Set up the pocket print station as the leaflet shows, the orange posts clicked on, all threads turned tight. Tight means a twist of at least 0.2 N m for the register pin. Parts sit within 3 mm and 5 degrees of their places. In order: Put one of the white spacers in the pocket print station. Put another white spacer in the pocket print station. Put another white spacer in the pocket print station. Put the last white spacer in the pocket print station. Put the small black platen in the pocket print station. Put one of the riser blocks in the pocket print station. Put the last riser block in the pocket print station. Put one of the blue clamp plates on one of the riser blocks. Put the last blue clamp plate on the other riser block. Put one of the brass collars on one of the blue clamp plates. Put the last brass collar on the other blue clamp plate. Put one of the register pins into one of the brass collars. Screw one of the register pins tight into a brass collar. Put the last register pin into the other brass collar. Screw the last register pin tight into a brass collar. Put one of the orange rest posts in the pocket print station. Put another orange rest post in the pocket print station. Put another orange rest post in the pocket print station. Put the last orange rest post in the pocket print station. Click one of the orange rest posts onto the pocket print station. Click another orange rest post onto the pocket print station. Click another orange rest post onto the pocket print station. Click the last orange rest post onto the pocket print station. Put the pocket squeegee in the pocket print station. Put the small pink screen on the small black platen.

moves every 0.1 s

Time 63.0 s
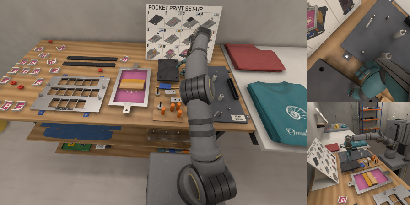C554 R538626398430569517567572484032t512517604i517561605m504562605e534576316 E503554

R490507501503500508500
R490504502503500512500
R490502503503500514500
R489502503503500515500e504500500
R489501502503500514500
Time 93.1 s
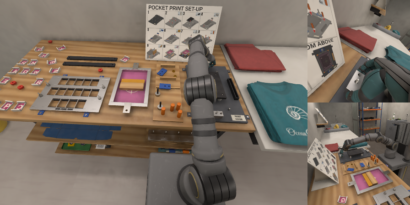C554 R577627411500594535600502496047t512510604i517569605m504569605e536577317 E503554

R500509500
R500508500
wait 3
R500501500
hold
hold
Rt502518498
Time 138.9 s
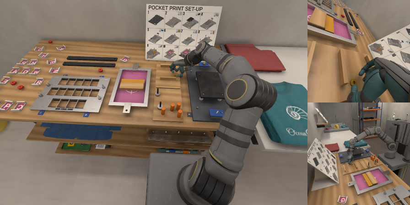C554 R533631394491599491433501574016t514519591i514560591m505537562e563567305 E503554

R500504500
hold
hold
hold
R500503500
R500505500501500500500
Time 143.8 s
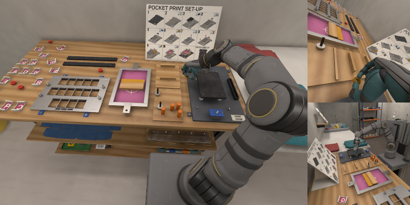C554 R546618373491599493435499576006t515525590i515550592m506538553e561553285 E503554

R543502425498503499500
R543503425498503499500
R543502426499503500500
R543502427499503500500
R541501430
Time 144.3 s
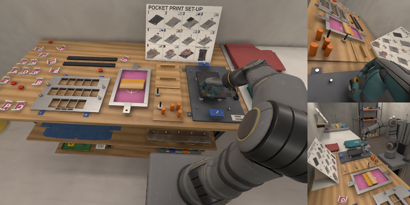C554 R562618345492599492439501579006t515525590i515550592m506538553e546546268 E503554

R537503437499502500500
R528509450
R520515465
R512515479
hold
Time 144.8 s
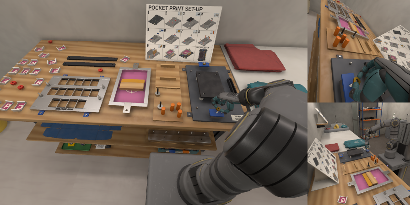C554 R571622329492599492440501580006t515525590i515550592m506538553e540546265 E503554

hold
hold
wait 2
R500502501
R500504501500500501500
R500506501
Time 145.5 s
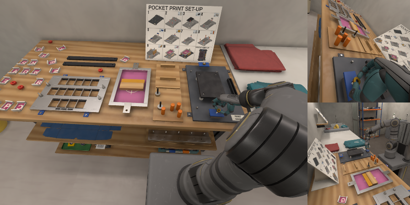C554 R572623328491599492440501580006t515525590i515550592m506538553e541546265 E503554

R500507501
R500508501501500501500
R500508500
R500508500
R500508500
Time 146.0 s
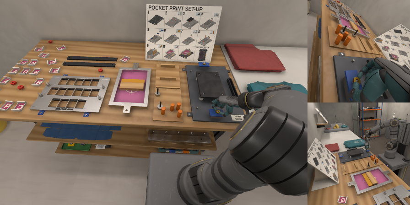C554 R572625328490599493440500580006t515525590i515550592m506538553e542546265 E503554

R500508500
R500508500i502489493
R500507500
hold
R500501500
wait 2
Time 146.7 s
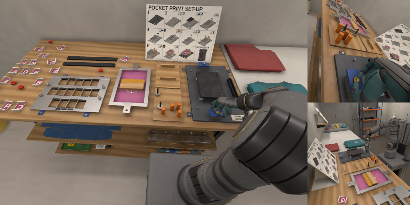C554 R572627328490599493440500580006t515525590i515550592m506538553e543546266 E503554

hold
hold
hold
Rt500506498i502493497
Rt500501500i500499500
Rt500499500i500501500
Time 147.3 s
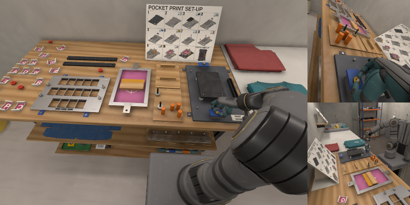C554 R572627328490599493440500580006t515525590i516551592m506538553e543546265 E503554

Rt500498500i499502500
Rt500497500i500502500
R501501501t500497500i500503500
Rt499496500i499506499m500499503
Rt499498500m500499506
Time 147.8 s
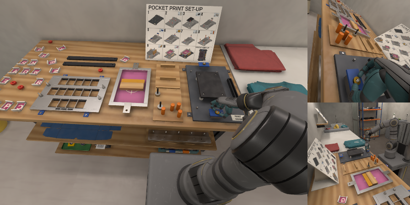C554 R572627328490599493440500580012t515521590i515555592m506538553e543546266 E503554

Ri499504500m500498506
Rm500499506
Rm500500504
Rm500501503
R500498500
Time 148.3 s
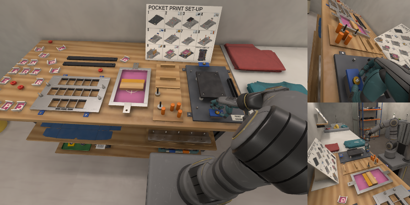C554 R572627328490599493440500580014t514520590i514558592m506536561e543546266 E503554

R500488500
R500482500
R500484500
hold
hold
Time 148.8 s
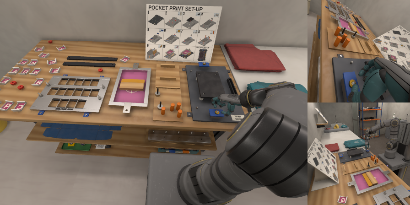C554 R572622328490599493440500580014t514520590i514558592m506537562e541546265 E503554

hold
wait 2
Rt501499502i500502503m500500502
Rt501492509i500510510m499502515
Rt501480514i501522513m498516533
Rt499473511i502525509m498543539
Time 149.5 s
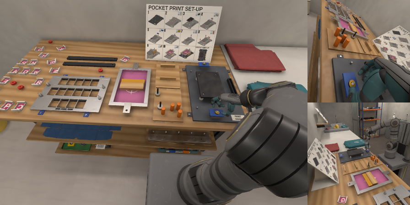C554 R572621328490599493440500580022t515516596i514565599m505537571e541546265 E503554

Rt499478504i504520502m499546528
Rt498488500m500535512
Rt499494499m500519501
hold
hold
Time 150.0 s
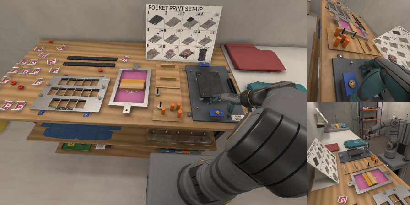C554 R572621328490599493440500580080t513490603i517588605m503588606e541546265 E503554

R499484501t500505501i500498501m500499500
R495469503t500511501i500492501m500493500
R476463512500500499500t500515501i500488501m500488500
R454469523501500498500t500513500i500489500m500489500
R433481532502500497500t500511500i500491500m500488500e462506489
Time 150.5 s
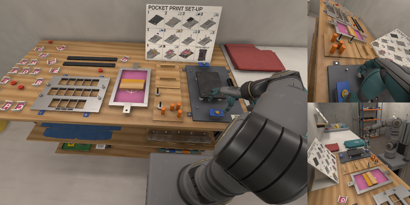C554 R567612331491599493440501580061t513504605i517576606m503578605e534546263 E503554

R422490537503500497500t500511500i500490500m500488500e464507488
R418497539503501497500t500507500i500490500m500488500e469507489
R416500540503501497500t500505500m500495500e478506491
R415501540503501497500m500496500e485505494
R414502541504500497500t500504499i500497499e492503500
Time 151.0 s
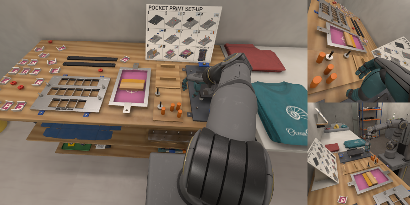C554 R540609344496600495440501580039t513514605i517565606m503566606e524549259 E503554

R415504540504500497500t500501500i500499500e499500507
R418509539504500497500e506498516
R435526531e513496522
R455543522e518496526
R476551512
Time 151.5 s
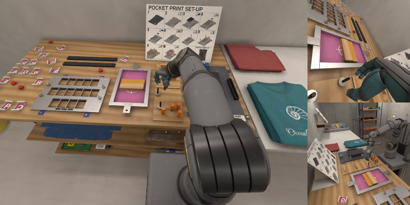C554 R509615359501600498440502580036t513515605i517564606m503564606e525548265 E503554

R489548506
R496533502
R499519501
hold
hold
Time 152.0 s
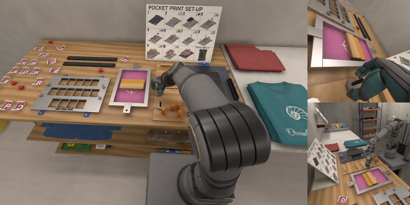C554 R506628360500600499440500580036t513515605i517564606m503564606e527548270 E503554

hold
hold
R501508500
R502514500501500500500
R502515500
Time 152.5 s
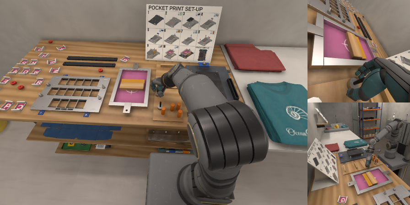C554 R506630360500600500440500580036t513515605i517564606m503564606e527548271 E503554

hold
hold
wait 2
Rt500503500i500496500m500497500
Rt500505500i500494500m500494500
Ri500494500
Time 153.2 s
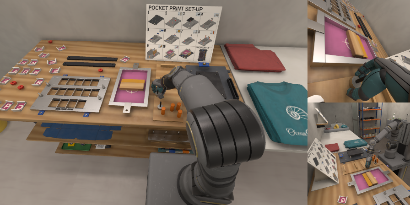C554 R507632360500600501440500580032t513516605i517561606m503562606e527548271 E503554

Rt500505500i500493500m500494500
Rt500505500i500493500m500494500
Rt500505500i500493500m500494500
Rt500503500i500497500m500494500
Ri500495499m500499500
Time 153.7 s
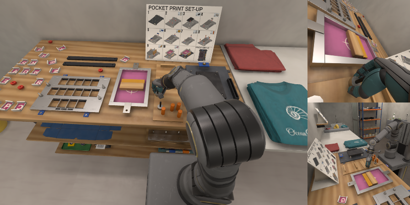C554 R506631360500600501440499580022t513520605i517555607m503554606e527548271 E503554

Rt500507498i500493498m500498499
Rt501513497i500490497m500497498
Rt501516495i500488496m500495497
Rt501515496
Rt501515496m500494498
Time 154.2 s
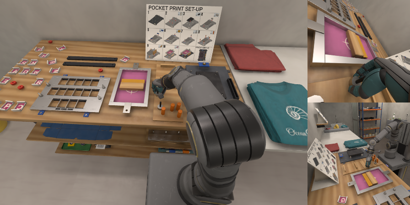C554 R506632360500600501440499580019t513522604i518553606m503553605e527548271 E503554

hold
hold
R500486500
R503471501
R518455503500503500500t500513497i499490497m501495498e516495484
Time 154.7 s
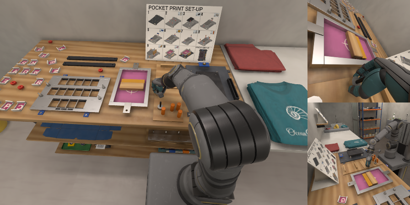C554 R506630360500600501440500580019t513522605i518553606m503553605e528548270 E503554

R537451506500506500500t500511498i499492498m501496499e508497484
R559461510500510500500t501512497i499491497m501496498e508498491
R575475514500513501500t501514496i499490497m500495498e518498501
R584488520500516501500t502516496i499489497e542497510
R586495526500518501500e567499515
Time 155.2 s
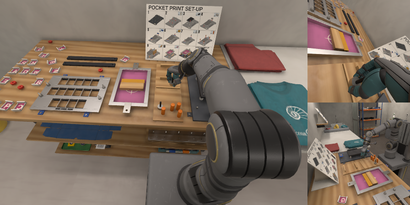C554 R527615364499600501450499587019t513521605i518553606m503553605e535546268 E503554

R583498533500519500500e578505520
R578500541500520500500t501515496
R570502550501520500500
R565504559500520500500
R558504567501519500500
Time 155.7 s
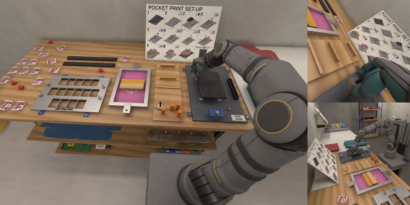C554 R556613379498600501473499596019t513522605i517553606m503553605e561551278 E503554

R553503573500518500500
R545503574501516499500
R538504570500513499500
R528511556501510499500
R519516541
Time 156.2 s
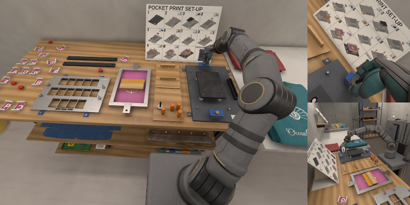C554 R573615405498600500493499600019t513522605i517553606m503553605e569567302 E503554

R510515524501504499500
hold
hold
hold
hold
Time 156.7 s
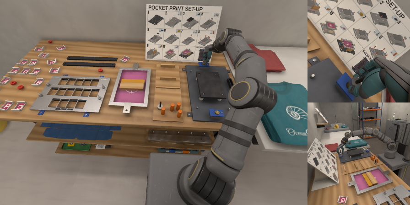C554 R576618411499600501496499600019t513522605i517553606m503553605e568573307 E503554

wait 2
R500501500499500502500
R500502501499500503500
R500503501
R500504501
R499505500
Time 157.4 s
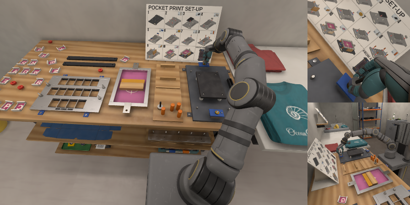C554 R576619412496600500497500600019t513522605i517553606m503553605e569574308 E503554

R500507500
R500508500
R500507500
R500505500
hold
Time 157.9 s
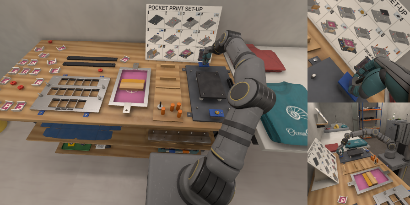C554 R576621412496600501497499600018t513522605i517553606m503553605e569574308 E503554

hold
R500503500499507500500
R500503500499514500500
R500503500499520500500
R500502500500522500500
